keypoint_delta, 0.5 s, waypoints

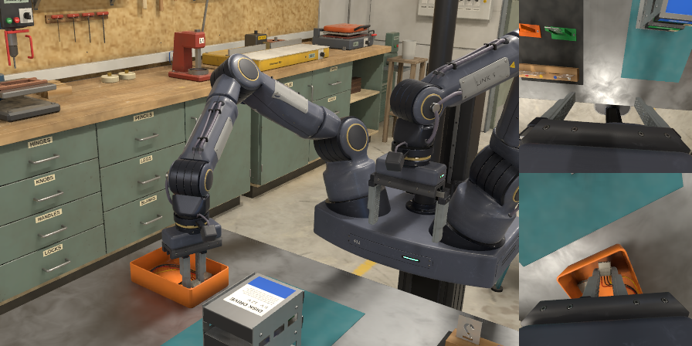R -128 613 1065, 0 100 1, -84 0 -54, 20. L 263 436 959, 0 100 0, -80 0 61, 110. Base. Camera 645, 0 33 94, 100 -1 0

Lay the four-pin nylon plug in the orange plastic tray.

R501516500508500506490500494 L500500500 B500500500
